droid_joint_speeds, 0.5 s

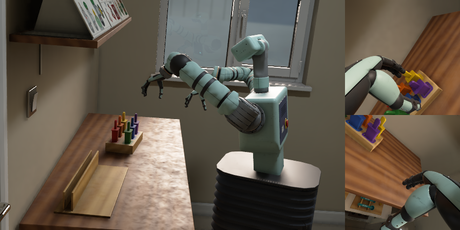R joints 71 89 -41 144 103 -100 106, 407 -231 165, 0 0 -100, 100 0 0, 81, tips 13 -10 103, 18 89 104, 3 90 105. L joints 129 29 -94 78 112 -93 113, 569 -51 232, 3 3 -100, -99 -14 -3, 60, tips 12 -3 104, 19 -76 106, 6 -75 105. Torso joints 208. Base. Camera -236 1847 691, 33 -91 -26, -93 -36 8

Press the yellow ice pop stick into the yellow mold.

done
